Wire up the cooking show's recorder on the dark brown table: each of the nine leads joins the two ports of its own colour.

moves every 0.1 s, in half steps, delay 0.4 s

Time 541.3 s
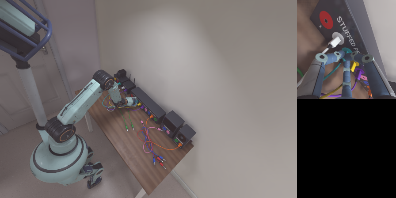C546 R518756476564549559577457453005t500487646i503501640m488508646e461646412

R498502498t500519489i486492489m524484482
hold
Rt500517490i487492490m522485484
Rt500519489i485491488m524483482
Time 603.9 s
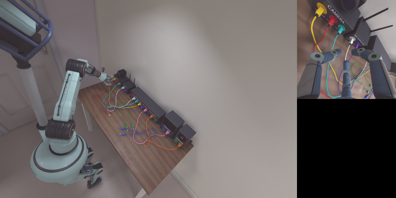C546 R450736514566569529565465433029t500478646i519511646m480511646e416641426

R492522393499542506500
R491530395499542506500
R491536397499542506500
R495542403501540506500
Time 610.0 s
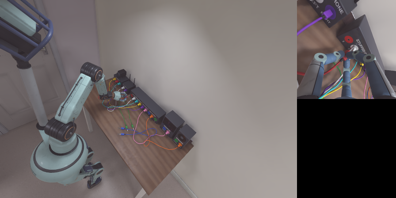C546 R492753483570549552572456445008t500486645i507504643m488507645e441640419

R500502500500498500500t499511495
R500500500t499511494
Rt499511494i500499500
R500498500
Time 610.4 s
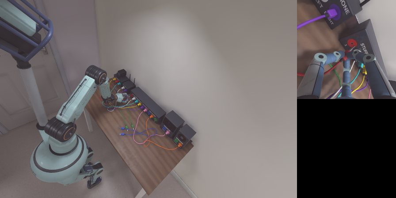C546 R494757486565547559576456452009t500486645i508504644m487507645e447646421

R500490500
R496478499
R479466499498500502500
R459464499
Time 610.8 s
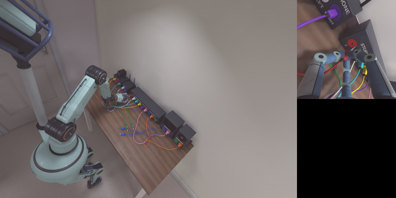C546 R494757485565547560576456452011t500486645i510505644m487508645e447646421

R434476498498502502500
R414492499
R405502499
R403506499500500502500
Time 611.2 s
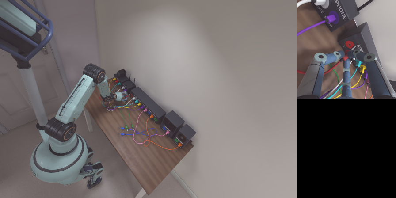C546 R492752485565548560576456452011t500486645i510505644m487508645e445641419

R407508498498500502500
R403510497498500502500
R403512497498500502500
R403512497t499511495i499500500
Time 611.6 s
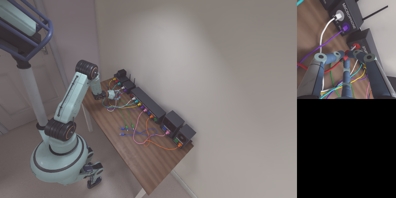C546 R473750485564549559577457452011t500486645i510505644m487508645e435637420

R405512499498500502500
R407514498
R407518498498502502500
R409520498
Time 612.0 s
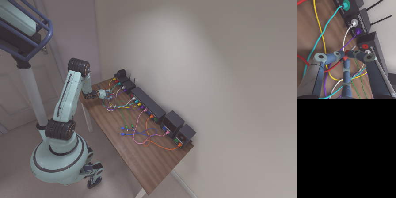C546 R452752484563551558577458452011t500486645i510505644m487508645e422638423

R418528498500500502500
R430534499498500502500
R459538499498500502500
R484536500499500504500
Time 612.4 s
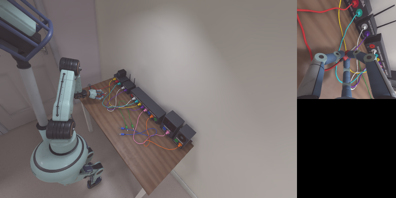C546 R431755483563552557577459452011t500486645i510505645m487508645e408640425

R496526501
R500516500
hold
R500502500
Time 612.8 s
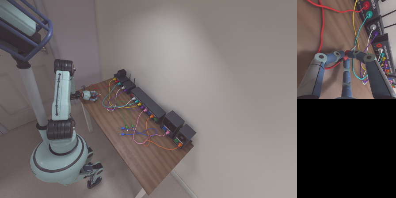C546 R419762482563553557578459452011t500486645i510505645m487508645e397646428

hold
hold
Rt499506497m506493496
Rt500499500m501500500
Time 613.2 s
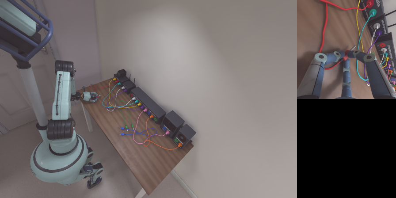C546 R419766483562554557578460452011t500486645i510505645m487508645e396649429

R502498500t500498500i502501500m498501500
Rt500496500i504502500m496502500
R500500500t500496500i505503501m496502500
Ri504502500m497501500
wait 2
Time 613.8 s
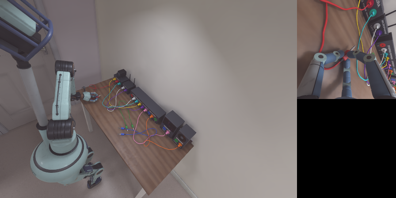C546 R419766483562554557578461452013t500484645i510505645m486509646e396649429

R500492500498500502500
R500476500
R497468497497500503500
R490468492495500505500t500499500i503502501
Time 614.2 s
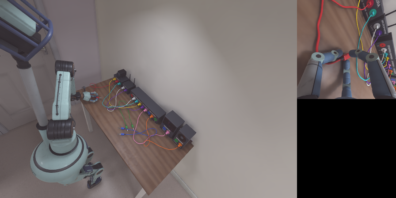C546 R419766483562554557578460452021t500481645i514507645m482511646e396649429

R482478485494500508500t500498501i504503502m499500501
R475496479494500508500m499501501
R474506477494500508500t500498501i503502501m498501501
R478508482493500506500
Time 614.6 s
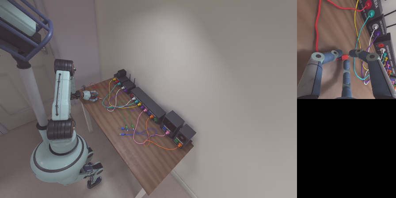C546 R419762482561556556579461453022t500481645i515508645m482510646e397644427

R485506487495502505500i501501500
Rt500499500
R500502498
hold
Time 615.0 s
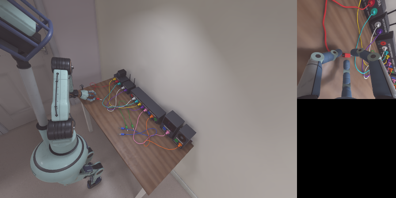C546 R414760478558562554581463455027t500479646i518510646m481511646e396640423

hold
hold
hold
hold
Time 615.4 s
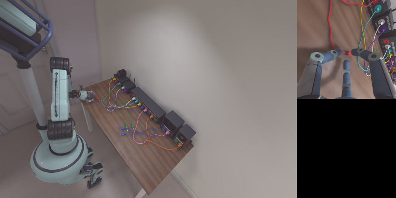C546 R412761476557564552582464455029t500478646i519511646m481511647e395639423

R500498502500504500500
R501498504500512500500
R499498504500520500500
R499498504500526500500
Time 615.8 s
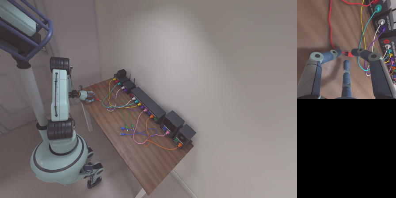C546 R412761476557564552582464455029t500477646i519511646m481511647e395639423

R497498505500530500500
R497498505500532500500
R497498507500534500500
R499498506500534498500
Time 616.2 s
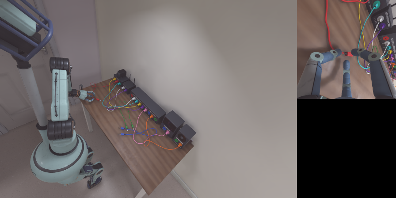C546 R412760477561564547578464448029t500477646i519511646m481511647e394640423

R499498506500534498500
R499498506500534500500
R501500506500534500500
R499502506500534500500
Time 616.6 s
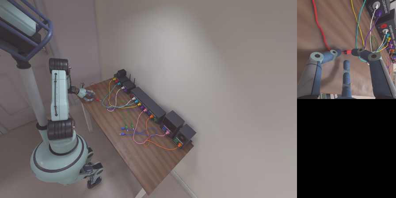C546 R412760477569564533566464433029t500477646i519511646m480511647e392643425

R499502504500532500500
R499502504500532500500
R501502506500532500500
R501504506500528500500
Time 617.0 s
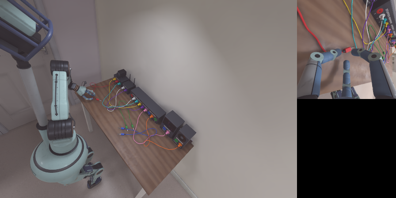C546 R412759478575564514546464419029t500477646i519511646m480511647e390649428

R499504504500520500500
R498502502500514500500
R500502502500508500500
hold
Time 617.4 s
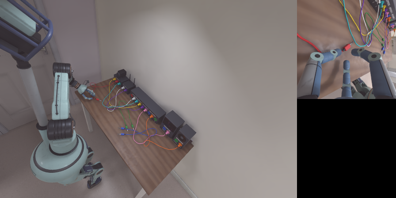C546 R412760479576564495524464410029t500477646i519511646m480511647e390656432

hold
hold
R518500496500502498500
R536504494
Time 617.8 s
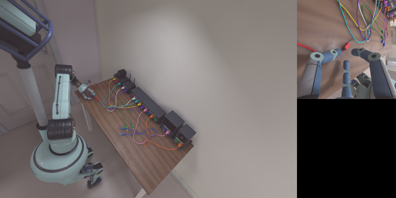C546 R412761479575565484511464407029t500477646i519511646m480511647e391660433

R541510493500502500500
R538516494
R525524494
R510526498
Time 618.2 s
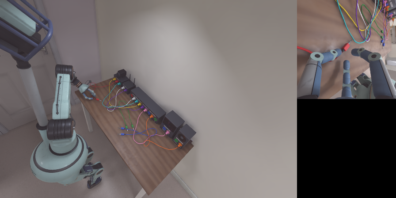C546 R413761479575564483510464407029t500477646i519511646m480511647e392660434

R502516500
hold
hold
R500504500t500511500i490494500m510494500
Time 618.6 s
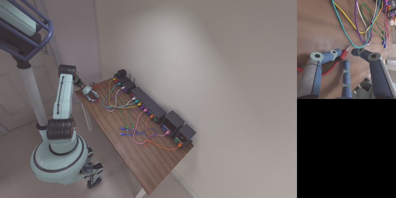C546 R421765477575564482509464407029t500477646i519511646m480511647e396660435

R500506500
R500506500t500506500i495497500m505497500
Rt500505497i492496495m508494495
Rt500510494i487493491m515489489
Rt500516491i481489486m522485484
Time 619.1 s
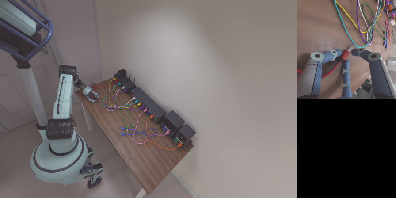C546 R421766478575564483509464407029t500478646i519511646m481511647e396662435

Rt500513493i488493492m517487488
Rt500513493
Rt500515491i487492491m519485486
Rt500517490i485491489m521484483
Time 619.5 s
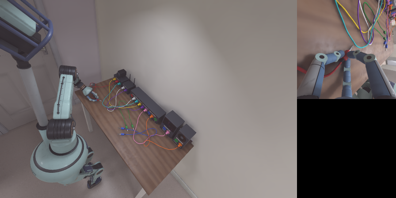C546 R421767478575564483509464407009t500486646i508505644m488509646e396662435

R500500500i484490488m522483482
R498492500t500517490
R496478501500496500500i485491489
R494456501500488498500
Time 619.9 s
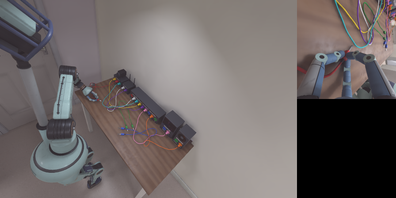C546 R421767478575564482509464407008t500487645i506504642m489509646e396662435

R496436501499480496500i487492491m522483483
R512422499499476496500
R531412499499476494500
R551416501499476494500m522482482
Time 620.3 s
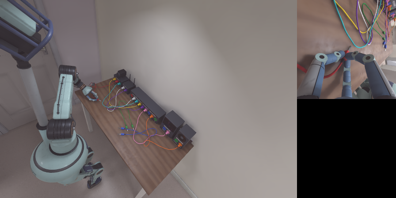C546 R421765478575564483510464407006t500487645i505503642m488508646e396661435

R566426502499476494500
R578434499499476494500
R582442498499476494500
R587456497501476496500
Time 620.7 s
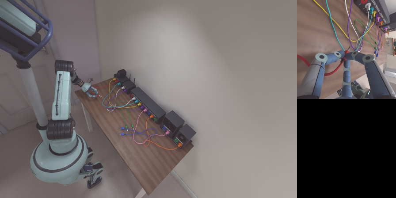C546 R424748478579561496524463410006t500487645i505503642m488508646e397646428

R594470497501476496500t500518489i488493491m521481482
R598490499501476494500
R600510498501476494500
R596532497501476494500
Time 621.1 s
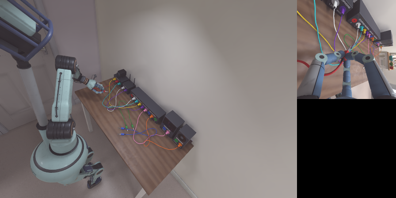C546 R440734478581558510539461417006t500487645i505503642m488508646e407632419

R592546498501474496500
R584556500501474496500i489493492m521480482
R582560502503476495500
R580566509503476495500
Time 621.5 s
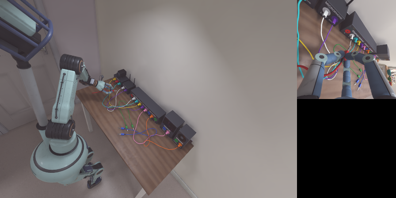C546 R461731479580555525552459425006t500487645i505503642m488508646e419626413

R573566514503476495500
R558556520503474495500i489494493m521480481
R540544522503476495500
R524532517503480497500t499519488i490494493
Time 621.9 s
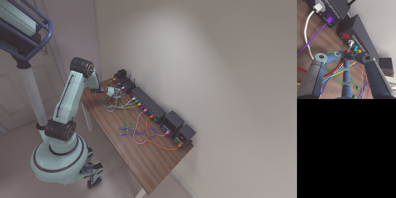C546 R478740479576552538562458434006t500486645i505503642m488507646e432632416

R515520511503484497500
R508510506
hold
R498500502500498500500t499520488i491495494
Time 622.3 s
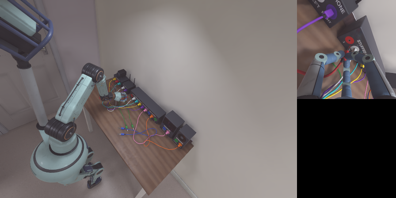C546 R493754484569549554572456447006t500486645i504502642m488507646e444643420

R498500500
hold
Rt499520488m522479480
R503502505503500497500
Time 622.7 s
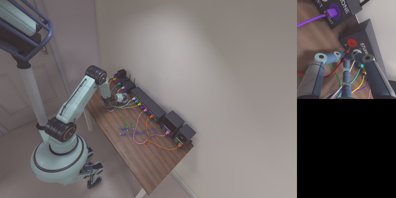C546 R495757485566547559575456452006t500486645i504502642m488507646e447646421

R507504511505500495500t499520488i492495495
R508504510505500495500
R510500508
R510500508t499519489
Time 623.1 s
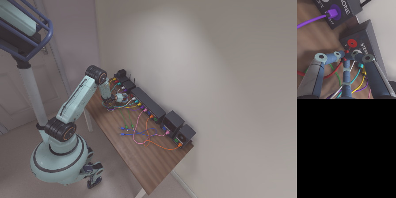C546 R494757485565547560576456452006t500486645i504502642m488507646e447646421

R513500511
R515500513t499520489i493496496m522478480
R516500515t499520488
R516500517
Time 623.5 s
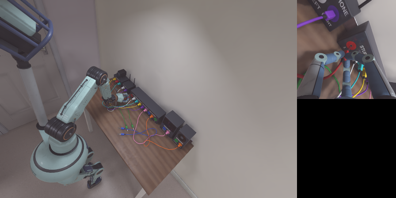C546 R496757488566543561574455451006t500486645i505502642m488507646e448648422

R520500516t499520488m521479481
R526500523
R526500525t499519489i494496497
R524500523t500518490i485492488m524487483
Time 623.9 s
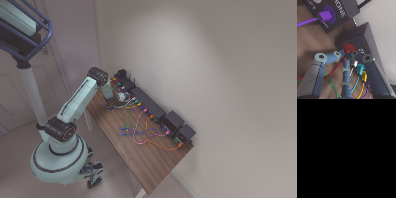C546 R499757490566543561574455451006t500486645i505502642m488507646e449650422

R518500518
hold
hold
R508502510
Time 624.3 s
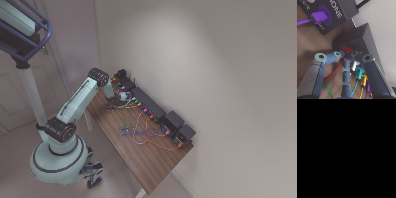C546 R502757493566544561575455451006t500486645i505502642m487507645e450651422

R504502507
R500502502
R496500499
R496500499
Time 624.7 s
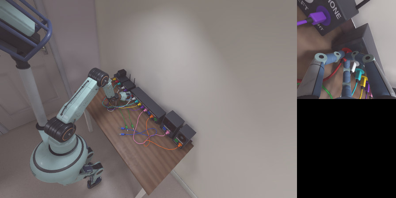C546 R503757493566544561575455451006t500487645i504503641m488508645e451651422

R498500498
hold
hold
Rt500509496i492495495m512492493
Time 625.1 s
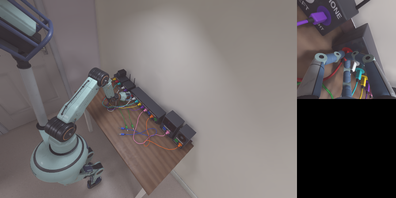C546 R502757493566543561574455451006t500487645i504503641m488508645e450651422

Rt500499500i499500500m501500500
Rt500498500i502501500m498501500
R498498498t500496500i504502500m497502500
Rt500494500i509505501m495502499
Rt500493501i511506503m494502500
Rt500495501i510505504m495501501
Ri507504503m497500501
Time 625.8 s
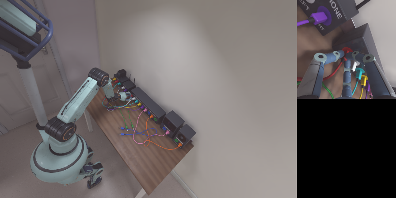C546 R502757493566543561574455451010t500485645i506504642m486510646e450651422

R497494497i504502502m498500501
R490480492498504500500
R485466487498510500500i502501501
R482456482498516502500
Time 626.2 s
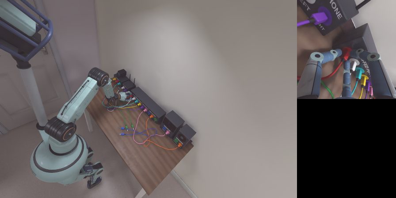C546 R502757493566543561575455451026t500478646i516509645m481512646e450650422

R483452477498524502500
R487454470498532502500
R492460465499536504500
R499466457497538505500
